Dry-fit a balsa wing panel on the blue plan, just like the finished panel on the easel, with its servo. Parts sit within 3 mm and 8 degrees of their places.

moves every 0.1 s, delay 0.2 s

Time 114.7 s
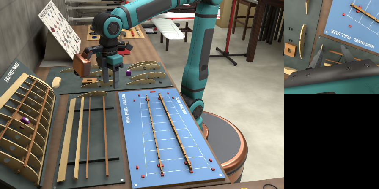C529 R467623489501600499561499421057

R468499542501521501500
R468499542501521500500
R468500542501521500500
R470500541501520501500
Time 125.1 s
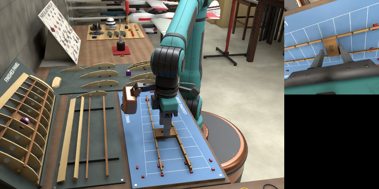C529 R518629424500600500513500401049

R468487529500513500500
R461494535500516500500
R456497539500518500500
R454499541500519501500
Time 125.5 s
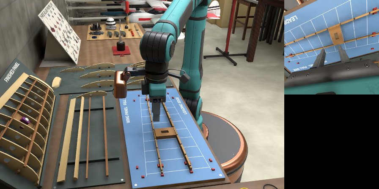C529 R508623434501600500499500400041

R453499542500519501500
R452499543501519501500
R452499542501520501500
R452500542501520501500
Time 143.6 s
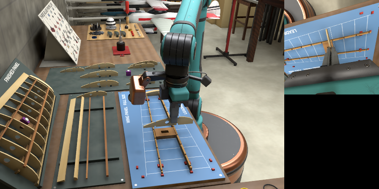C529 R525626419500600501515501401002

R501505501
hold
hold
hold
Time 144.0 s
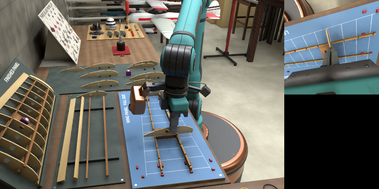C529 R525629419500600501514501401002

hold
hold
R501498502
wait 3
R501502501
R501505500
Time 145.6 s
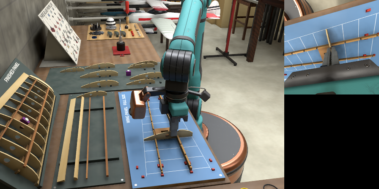C529 R525633419500600501515501401002

hold
hold
R500499501500500500510
hold
hold
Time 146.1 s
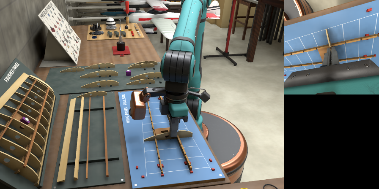C529 R525634419500600501515501401006

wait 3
R501492501
R501485502
R498475507
R494471514500500500504
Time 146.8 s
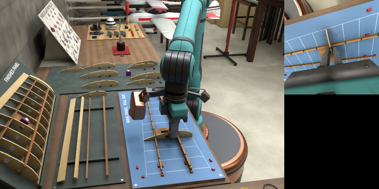C529 R525632419500600501514501401012

R488475526
R482485538
R477494549
R473497555
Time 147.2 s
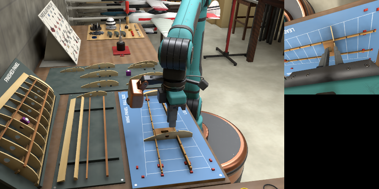C529 R521623427500600501515501401016

R472499558
R471499559
R471499559500500501500
R471499560
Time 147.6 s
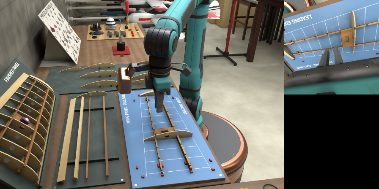C529 R512623445501600500514500401016

R471499560
R471499560
R471499559
R471499559
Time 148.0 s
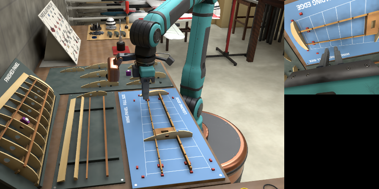C529 R501623467501600500514500401016

R471499559
R470499559
R470499559
R470499559
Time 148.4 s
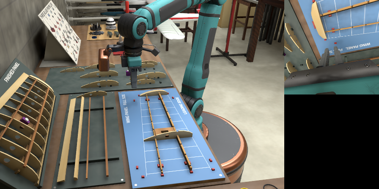C529 R490623488501600499514499401016

R471499559
R471499559
R471499559
R470499559
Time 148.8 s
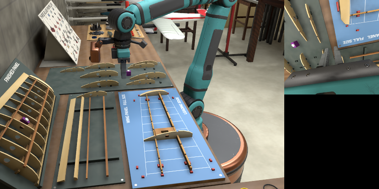C529 R479623510501600499514499401016

R470499560
R470499560
R471499560
R471499559
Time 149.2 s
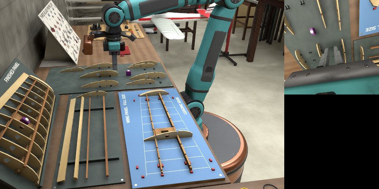C529 R468623531501600499514499401016

R472499556
R474500553
R477505544
R482511535
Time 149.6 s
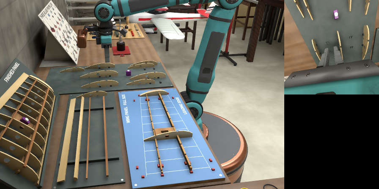C529 R457623552500600499514499401016

R489515521
R495514511
R499508504
hold
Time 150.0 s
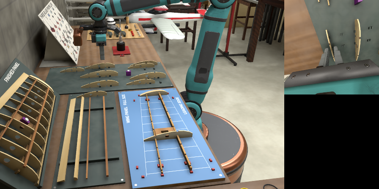C529 R451627564500600500514499401016

hold
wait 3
R501499499
hold
hold
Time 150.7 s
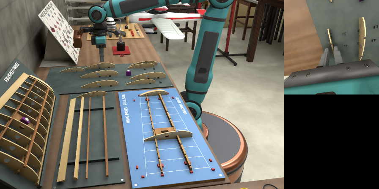C529 R451629564500600500514500401016

hold
R501506499
R501513499
R501517499
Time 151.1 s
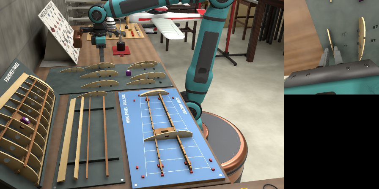C529 R451629564500600500515500401016

R501515499
R501509499
hold
hold
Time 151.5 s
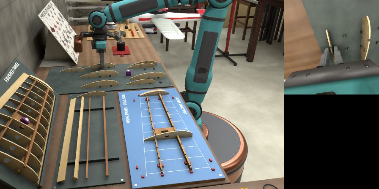C529 R451635564500600500515500401016

R501498500500500500484
hold
R501499500
hold
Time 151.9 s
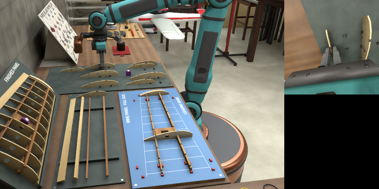C529 R451635564500600500515500401003

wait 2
R501493500
R501486500
R501476500
R501469499
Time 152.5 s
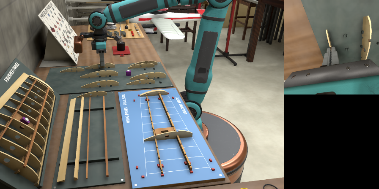C529 R451634564500600500515500401002

R504465493
R509465485
R516475473
R521486463
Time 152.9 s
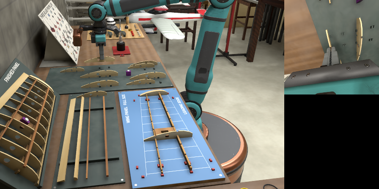C529 R451623562500600500514500401002

R526495454
R528498449499500500500
R530499445
R531500444
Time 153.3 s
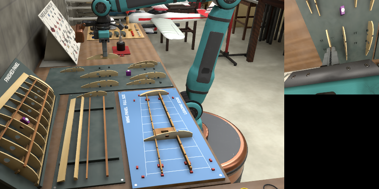C529 R460618546500600501515501401002

R532500444
R532499444
R531499444
R531499444
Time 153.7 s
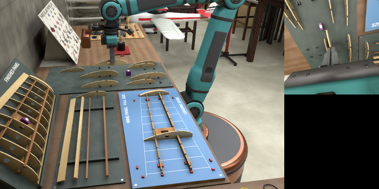C529 R470618528500600501514501401002

R531500444
R532500444
R532500444
R531500444
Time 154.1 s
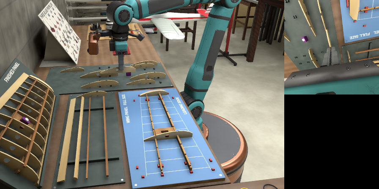C529 R481618507499600501514501401002

R531500444
R531499444
R532499444
R532499444
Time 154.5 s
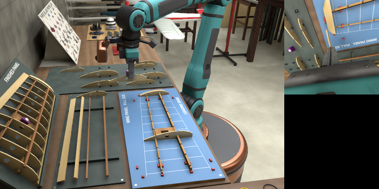C529 R493618487499600501514501401002

R532500444
R531500443
R531500443
R531500444
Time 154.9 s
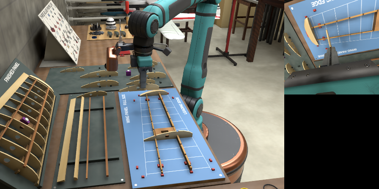C529 R504618466499600501514501401002

R531499445
R529500447
R526504452
R523509459
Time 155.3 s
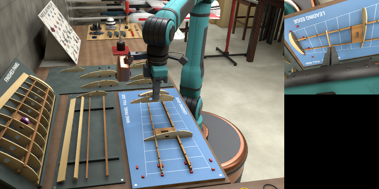C529 R515618446499600501515501401002

R516518472
R510525483
R504525493
R502518498
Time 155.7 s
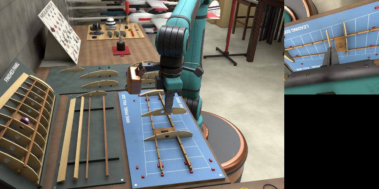C529 R523624431500600501515501401002

R501509501
hold
hold
hold
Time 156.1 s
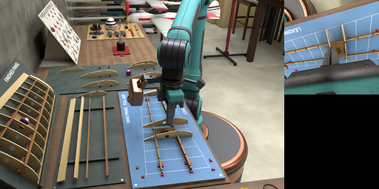C529 R523629430500600500514500401002

hold
hold
R500498502
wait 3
R501503501
R501506501
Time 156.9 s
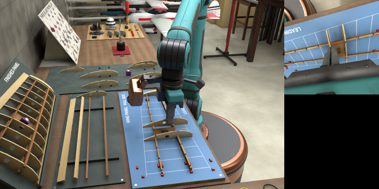C529 R523629431500600500514500401002

R501506501
R501503500
R501502500
R501502501
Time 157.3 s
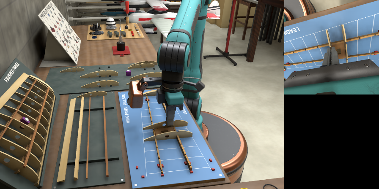C529 R523631430500600500514500401002

R501503501
R500503501
R500503501
R500503501
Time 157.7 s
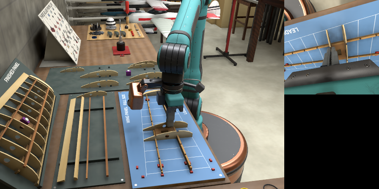C529 R523633430500600500514500401002

hold
R501500501
hold
hold
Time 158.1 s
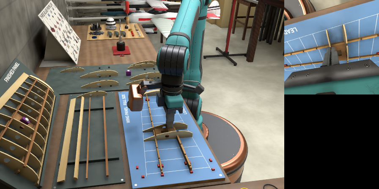C529 R523634430500600500514500401002

R501499501500500500510
hold
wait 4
R501492501
R500485502
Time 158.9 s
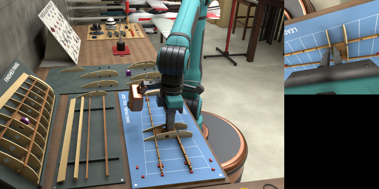C529 R523634430500600500515500401012

R497475507
R493471514500500500504
R486475525
R479485535
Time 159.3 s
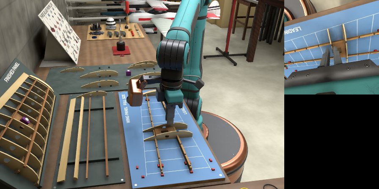C529 R522625433500600500514500401016

R472495546
R468498552
R466499556
R466499556
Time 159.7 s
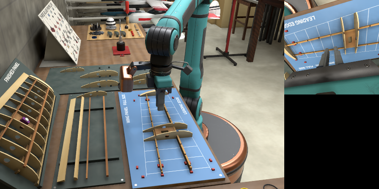C529 R513623447501600500514500401016

R466499557
R466499557
R465499557
R465499556
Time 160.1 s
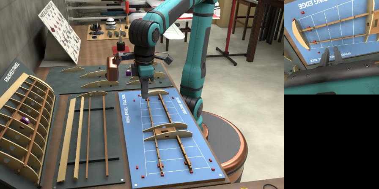C529 R500623468501600500514499401016

R465499556
R465499556
R465499557
R465500557
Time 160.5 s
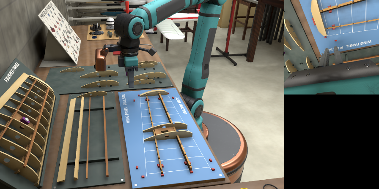C529 R487623488501600499514499401016

R465499557
R465499556
R465499556
R465500556
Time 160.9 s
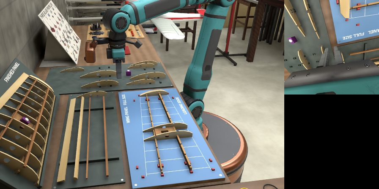C529 R472623512501600499514499401016

R466500555
R468500551
R473503544
R479508535
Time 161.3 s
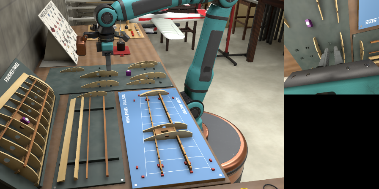C529 R461623529501600499514499401016

R487512522501500501500
R493513511
R498508504
hold
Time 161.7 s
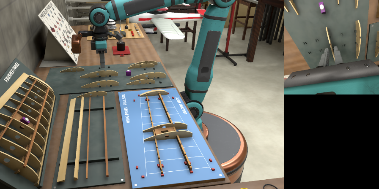C529 R455627538501600499514499401016

hold
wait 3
R501499499
hold
hold
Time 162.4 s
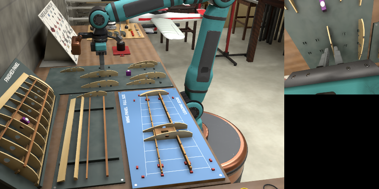C529 R455628539500600500514500401016

hold
R501506500
R501512499
R501516499
R501514499
